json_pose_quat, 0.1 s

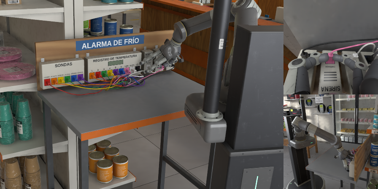R 822 92 54, 44 25 -86, -41 91 5, 8, tips 0 -17 157, 30 126 156, 0 14 159, -30 129 153. Camera -1175 636 687, 91 -20 -36, -20 -98 4
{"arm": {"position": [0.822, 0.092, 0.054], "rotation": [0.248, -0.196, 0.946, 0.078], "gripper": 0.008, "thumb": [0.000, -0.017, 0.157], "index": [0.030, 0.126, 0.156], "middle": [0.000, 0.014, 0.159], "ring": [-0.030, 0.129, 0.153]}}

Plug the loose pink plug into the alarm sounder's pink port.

{"arm": {"position": [0.833, 0.095, 0.055], "rotation": [0.250, -0.194, 0.946, 0.077], "gripper": 0.000, "thumb": [0.000, -0.023, 0.157], "index": [0.030, 0.124, 0.157], "middle": [0.000, 0.013, 0.155], "ring": [-0.030, 0.127, 0.154]}}
